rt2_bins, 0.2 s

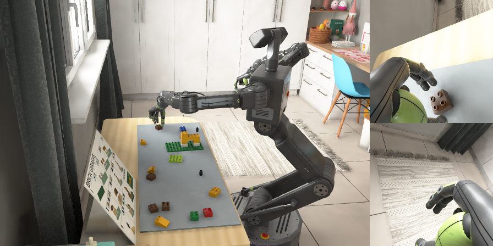R 301 -557 90, 0 2 -100, 97 -24 -1, 50, tips 15 14 124, 24 79 125, 6 79 126, -10 40 66, -21 39 60. L 610 109 46, -1 1 -100, -84 54 1, 49, tips 15 -15 124, 24 -79 125, 6 -79 125, -10 -40 66, -21 -39 59. Base. Camera -280 1856 911, 35 -84 -40, -92 -39 1

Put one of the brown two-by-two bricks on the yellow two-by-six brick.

0 128 128 128 128 128 128 124 128 128 128 128 128 128 128 128 128 128 128 128 128 128 128 129 127 115 128 128 128 142 128 123 129 128 133 128 128 132 129 128 128 128 128 128 128 128 128 128
